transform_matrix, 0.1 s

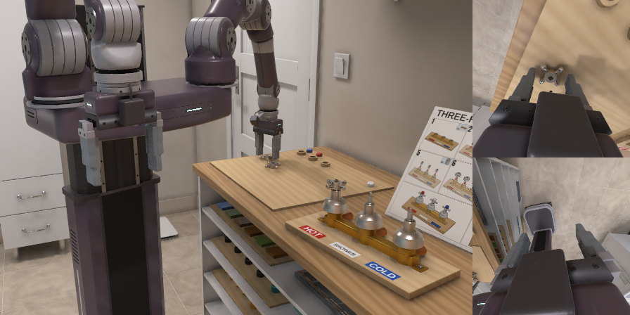R 357 -205 261, 0 0 -100, 0 -100 0, 94. L -132 567 31, 0 -1 -100, 99 11 0, 62. Base. Camera 1013 -526 491, -74 61 -29, 64 77 -1
right matrix: 1.000 0.000 -0.001 0.357 0.000 -1.000 -0.002 -0.205 -0.001 0.002 -1.000 0.261; gripper: 0.094
left matrix: -0.108 0.994 0.004 -0.132 0.994 0.108 -0.009 0.567 -0.009 0.003 -1.000 0.031; gripper: 0.062
base: 0.000 0.000 0.000

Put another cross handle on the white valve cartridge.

right matrix: 1.000 0.000 -0.002 0.357 0.000 -1.000 -0.001 -0.206 -0.002 0.001 -1.000 0.261
left matrix: -0.108 0.994 0.002 -0.132 0.994 0.108 -0.005 0.567 -0.005 0.002 -1.000 0.024
